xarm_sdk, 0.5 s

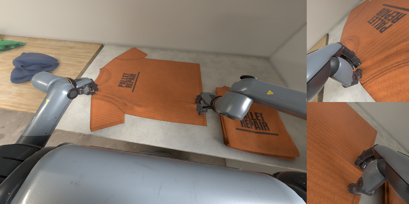R 413 -196 17, 0 1 -100, 100 0 0, 52, tips 17 12 123, 27 81 125, 6 80 124, -15 78 121. L 426 401 17, 1 0 -100, -100 0 -1, 0, tips 19 -45 117, 25 -61 123, 6 -62 122, -14 -65 121. Base. Head 8 58. Camera 118 10 489, 53 7 -85, 14 -99 0
right.set_servo_cartesian([413.5, -196.3, 17.4, 179.8, -0.4, 90.1])
right.set_gripper_position(456)
right.move_thumb(16.8, 12.3, 123.5)
right.move_index(26.6, 80.6, 124.9)
right.move_middle(5.6, 80.1, 124.4)
right.move_ring(-15.4, 78.4, 121.1)
left.set_servo_cartesian([426.2, 401.4, 16.6, -179.2, -0.2, -90.0])
left.set_gripper_position(1)
left.move_thumb(18.9, -44.9, 117.5)
left.move_index(24.8, -61.0, 122.5)
left.move_middle(5.6, -62.1, 122.4)
left.move_ring(-14.2, -65.1, 121.1)
base.move(0.0, 0.0, 0.0)
head.move(7.9, 57.9)

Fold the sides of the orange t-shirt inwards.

right.set_servo_cartesian([413.2, -196.7, 14.9, 180.0, -0.4, 90.0])
right.set_gripper_position(328)
right.move_thumb(16.9, 18.7, 123.5)
right.move_index(25.3, 71.4, 124.9)
right.move_middle(5.6, 71.1, 124.4)
right.move_ring(-15.0, 68.9, 121.2)
left.set_servo_cartesian([427.2, 401.6, 16.4, -179.2, -0.2, -90.0])
left.set_gripper_position(0)
left.move_thumb(21.9, -67.1, 106.1)
left.move_index(22.8, -40.0, 115.3)
left.move_middle(5.6, -49.8, 119.3)
left.move_ring(-13.7, -56.0, 121.2)
